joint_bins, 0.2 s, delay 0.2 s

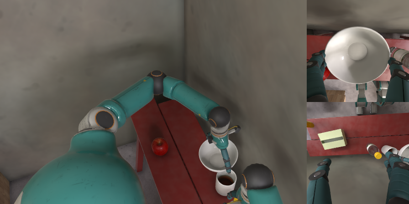R joints 121 71 -64 122 105 -97 -10, 439 -148 836, 0 0 -100, 0 100 0, 126, tips 0 -75 146, 12 74 147, -12 74 147. L joints 92 60 -52 111 -106 96 -22, 514 156 686, 7 0 -100, -1 -100 0, 126, tips 0 80 142, 12 -78 143, -12 -80 143. Torso joints 267. Camera 142 -443 1800, 15 64 -75, 95 -31 -8

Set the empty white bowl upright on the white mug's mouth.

128 128 128 128 128 128 128 255 128 128 128 128 128 128 128 128 128 131 117 123 123 120 128 134 255 128 128 128 128 128 128 128 129 128 128
